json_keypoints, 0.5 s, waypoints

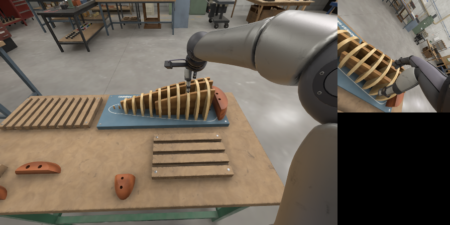R 590 -95 226, 0 0 -100, 99 -11 0, 71, tips 12 -2 105, 20 81 106, 5 81 106, -8 34 56. Base. Camera 131 -4 540, 69 -2 -72, -3 -100 0
{"arm": {"points": [590.9, -95.4, 346.5, 545.5, -90.1, 226.6, 635.5, -100.3, 226.3], "thumb": [12.2, -2.3, 104.5], "index": [19.9, 80.9, 105.5], "middle": [5.2, 80.8, 105.5], "ring": [-8.3, 33.8, 55.5]}, "base": [0.0, 0.0, 0.000]}

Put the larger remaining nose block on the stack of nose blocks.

{"arm": {"points": [571.0, -22.5, 346.3, 527.6, -36.6, 226.4, 613.8, -8.8, 226.1], "thumb": [12.2, -2.3, 104.6], "middle": [5.2, 81.0, 105.5], "ring": [-8.2, 33.8, 54.8]}}
